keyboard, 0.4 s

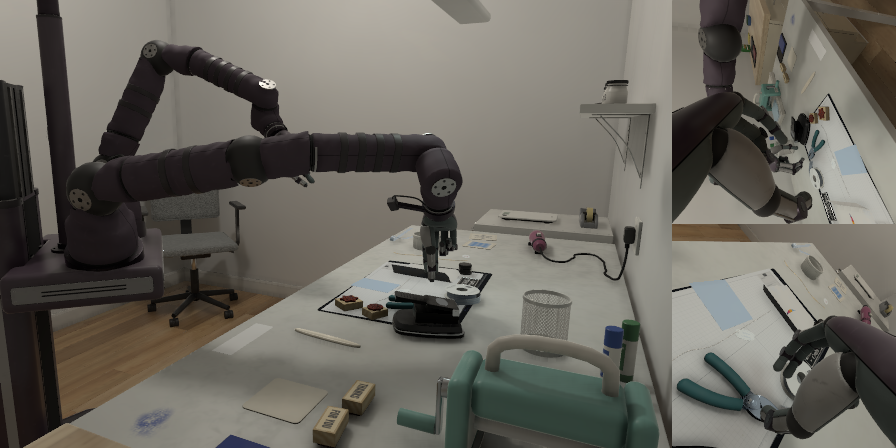R 211 315 1060, 5 100 -1, 17 0 99, 42, tips 15 13 140, 23 71 140, 6 71 140, -9 33 70, -22 32 62. L -76 145 1309, 70 71 -13, 18 0 98, 41, tips 15 -2 139, 15 -81 141, 7 -35 79, -9 -32 70, -22 -32 62. Camera 398, 0 19 98, 100 -1 0

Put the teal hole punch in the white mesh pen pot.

R> d5 f19 s6
